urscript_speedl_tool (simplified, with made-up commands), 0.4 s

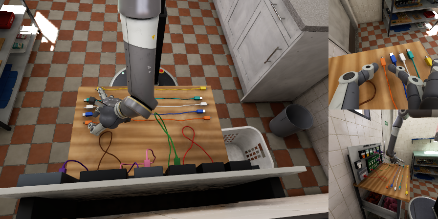R -202 708 318, -67 73 11, 18 2 98, 25, tips 0 -25 176, 30 124 157, 0 23 178, -30 123 159. Camera 1565, 10 88 47, 99 -11 0

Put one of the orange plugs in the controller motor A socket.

speedl(in_tool([-0.011, 0.004, 0.084, -0.02, 0.00, 0.02]), a=5)
rq_move(214)
set_thumb([0.000, 0.000, 0.000])
set_index([0.000, 0.000, 0.000])
set_middle([0.000, 0.000, 0.000])
set_ring([0.000, 0.000, 0.000])
